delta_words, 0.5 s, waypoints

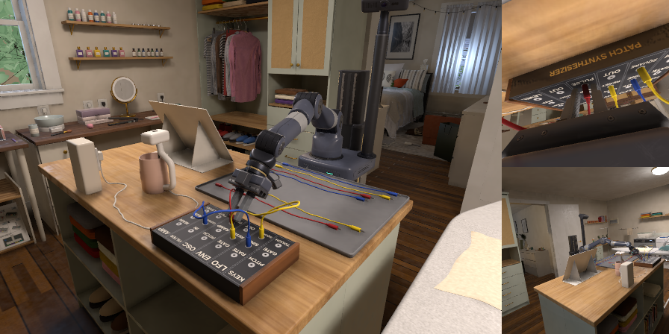R -48 404 733, -45 74 -50, 73 -1 -68, 23. Base. Camera 470, 0 34 94, 100 1 0

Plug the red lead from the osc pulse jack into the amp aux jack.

R right 23 up 41 away 28 tipaway 0
